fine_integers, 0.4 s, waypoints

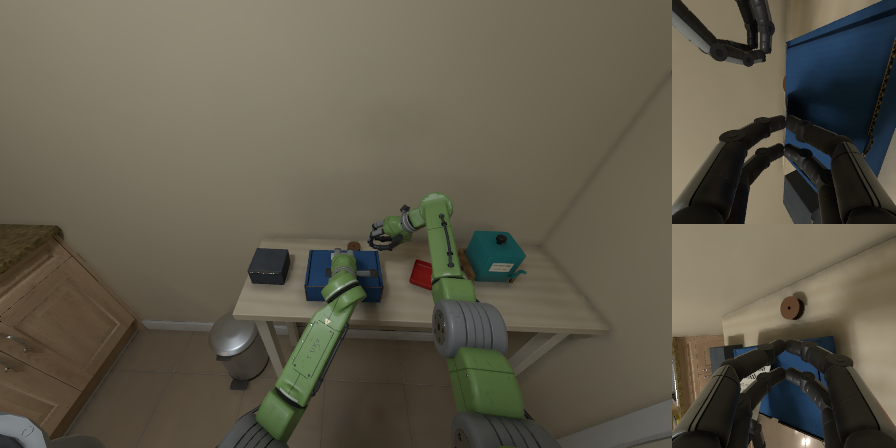R 726 -106 154, 33 53 -78, -10 -80 -59, 0, tips 19 -5 146, 18 8 146, -18 8 146, -18 -5 146. L 637 -2 152, 86 0 -52, -52 0 -86, 0, tips 19 7 145, 18 -4 145, -18 -5 145, -18 6 145. Base. Camera 120 2 725, 77 3 -64, 4 -100 0
72616,-10568,15386,-24931,2701,-3871,0,1857,-469,14639,1842,832,14619,-1842,802,14568,-1842,-488,14618,63669,-152,15174,-16021,15930,-8989,0,1854,672,14531,1842,-415,14545,-1842,-514,14543,-1842,556,14530,0,0,0

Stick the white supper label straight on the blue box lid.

72424,-5571,14386,-24947,2707,-3914,0,1857,-231,14529,1842,515,14506,-1842,457,14519,-1842,-99,14447,62470,-198,12774,-16422,16310,-8615,0,1852,-723,13803,1842,1497,13537,-1842,1582,13361,-1842,-1539,13331,52,-23,-1
